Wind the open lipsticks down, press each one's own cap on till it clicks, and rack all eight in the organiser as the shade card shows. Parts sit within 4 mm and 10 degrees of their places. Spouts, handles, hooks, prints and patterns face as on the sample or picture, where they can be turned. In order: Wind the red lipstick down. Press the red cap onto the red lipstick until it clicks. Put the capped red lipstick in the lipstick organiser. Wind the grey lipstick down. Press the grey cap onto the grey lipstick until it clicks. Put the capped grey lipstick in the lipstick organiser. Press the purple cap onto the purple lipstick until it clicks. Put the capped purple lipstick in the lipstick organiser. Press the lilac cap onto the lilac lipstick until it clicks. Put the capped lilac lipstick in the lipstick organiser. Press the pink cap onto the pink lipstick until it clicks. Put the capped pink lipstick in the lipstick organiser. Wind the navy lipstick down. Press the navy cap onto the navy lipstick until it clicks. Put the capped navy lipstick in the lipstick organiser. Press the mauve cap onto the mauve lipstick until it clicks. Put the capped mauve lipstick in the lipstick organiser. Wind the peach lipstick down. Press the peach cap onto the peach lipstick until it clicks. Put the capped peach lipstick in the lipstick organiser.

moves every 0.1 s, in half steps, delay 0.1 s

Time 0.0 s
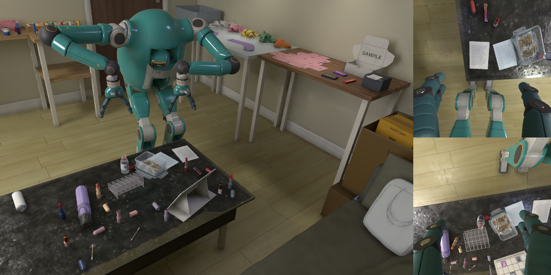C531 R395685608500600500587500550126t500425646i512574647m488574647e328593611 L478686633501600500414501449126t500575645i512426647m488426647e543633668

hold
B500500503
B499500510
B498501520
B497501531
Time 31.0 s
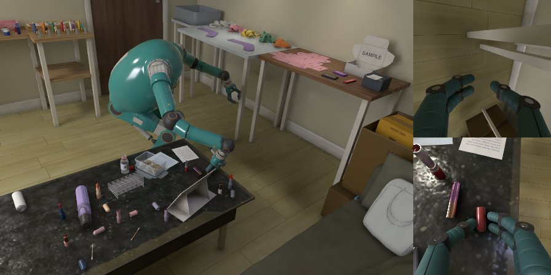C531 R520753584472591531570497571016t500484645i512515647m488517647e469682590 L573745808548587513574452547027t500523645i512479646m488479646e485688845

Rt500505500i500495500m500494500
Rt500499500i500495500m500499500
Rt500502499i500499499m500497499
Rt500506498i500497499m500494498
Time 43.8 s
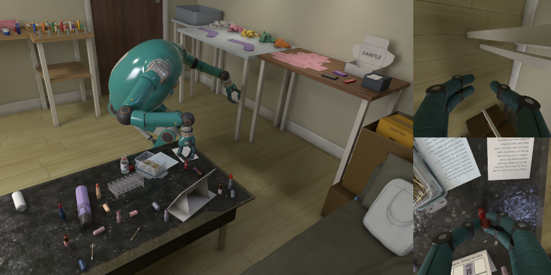C531 R487736587500600500586500550004t500491643i512514647m488509645e413678589 L573745808548586513574452547027t500523645i512479646m488479646e485688845

hold
R500490500t500519491i500481492m500486494
R496478497t500515493i500483493m500488495
R482454486t500513494i500485494m500490496
R466436475502500498500t500512495i500486495m500491496
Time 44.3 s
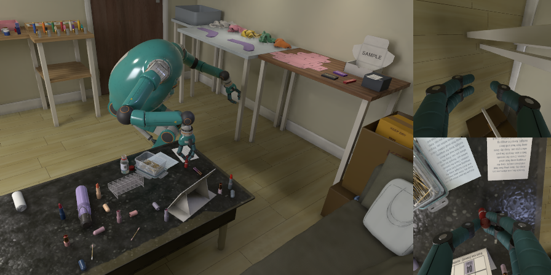C531 R486732586500600500586500550005t500491644i512514647m488510645e411676589 L573745808548587513574452547027t500523645i512479646m488479646e485688845

R442438460503500496500t500511495i500488495m500492496
R421448446503500496500t500511496i500488496m500493497e428468525
R410460440503500496500t500510496i500489496m500494498e423460530
R408468437501500494500e430468535
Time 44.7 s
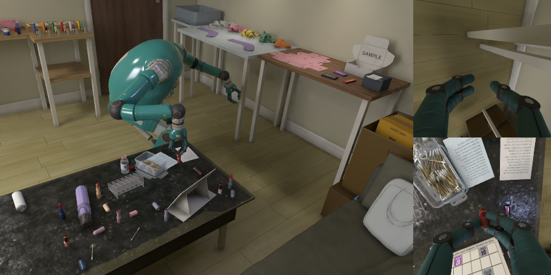C531 R472719576502600502586497550005t500490644i512515647m488510645e397669594 L573745808549586513574452547027t500523645i512479646m488479646e485688845

R407476435501500494500t500508496i500491497m500496498e439486539
R407484435503500496500t500506497i500493497m500497498
R407492435503500496500t500507497i500492497
R407498435501500496500m500496499
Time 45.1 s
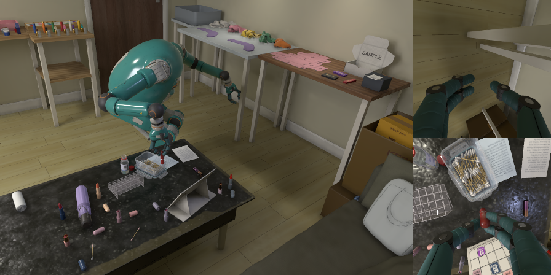C531 R451714562506600504586493550006t500490644i512515647m488511645e385666602 L573745808548587513574452547027t500523645i512479646m488479646e485688845

R410512440501500496500
R419524446501500496500
R448532463t500508497
R477532483t500509496i500491497m500495498
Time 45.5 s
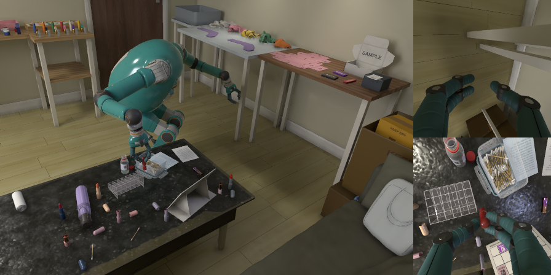C531 R432717549509599505586490550006t500490644i512515647m488511646e382666606 L573745808549586513574452547027t500523645i512479646m488479646e485688845

R491520494i500490497m500494498
R498506498500500500500
hold
Rt500508497i500492497m500496498
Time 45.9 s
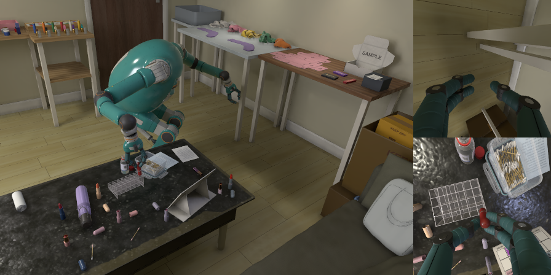C531 R430721548509599505586490550006t500490644i512515647m488510646e382667606 L573745808548586513574452547027t500523645i512479646m488479646e485688845

Rt500506497i500493497m500497498
hold
Rm500497499
hold
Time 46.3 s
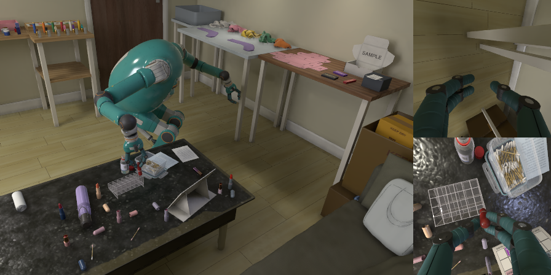C531 R430721548509599505586490550006t500490644i512515647m488511645e382667606 L573745808548586513574452547027t500523645i512479646m488479646e485688845

R502500500499500506500
R504502501497500514500
R504504501497500514500
R502502500500500508500
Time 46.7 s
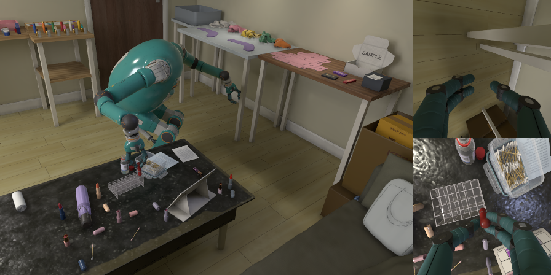C531 R431721548503600504586496550006t500490644i512515647m488511646e383666604 L573745808548587513574452547027t500523645i512479646m488479646e485688845

R500504500
R500510500
R500516500
R500518500
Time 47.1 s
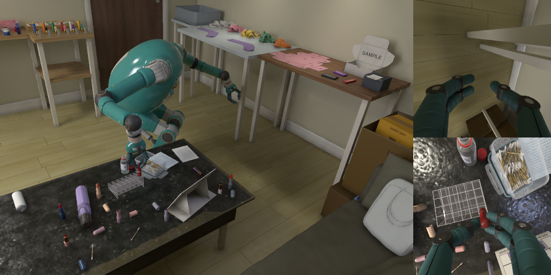C531 R431723548500600504586498550006t500490644i512515647m488511646e384666604 L573745808548587513574452547027t500523645i512479646m488479646e485688845

R500522500
R500526500
R500528500
R500528500
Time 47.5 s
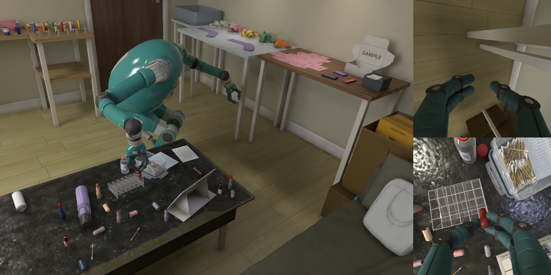C531 R431728548500600504586498550006t500490644i512515647m488511646e384669604 L573745808548587513574452547027t500523645i512479646m488479646e485688845

R500526500
R500524500
R500518500
hold
